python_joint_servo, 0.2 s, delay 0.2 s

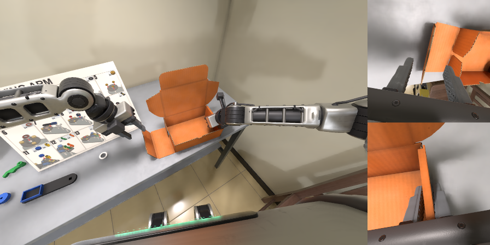R joints 63 53 -96 111 25 -53 64, 485 -196 26, 62 10 -78, 28 -95 10, 16. L joints 81 54 -94 119 84 -63 78, 389 132 117, 9 -34 -94, 23 -91 35, 51. Torso joints 427. Base. Head -8 52. Camera 112 -10 493, 62 -9 -78, -14 -99 0
right.servo_j([1.102, 0.931, -1.678, 1.942, 0.435, -0.927, 1.115])
right.gripper.move(0.016)
left.servo_j([1.421, 0.949, -1.641, 2.080, 1.470, -1.101, 1.368])
left.gripper.move(0.051)
torso.move(0.427)
base.move(0.000, 0.000, 0.000)
head.move(-0.139, 0.902)

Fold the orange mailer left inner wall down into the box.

right.servo_j([1.039, 0.909, -1.681, 1.913, 0.313, -0.913, 1.196])
left.servo_j([1.304, 0.859, -1.697, 1.981, 1.346, -0.972, 1.382])
left.gripper.move(0.033)
torso.move(0.425)
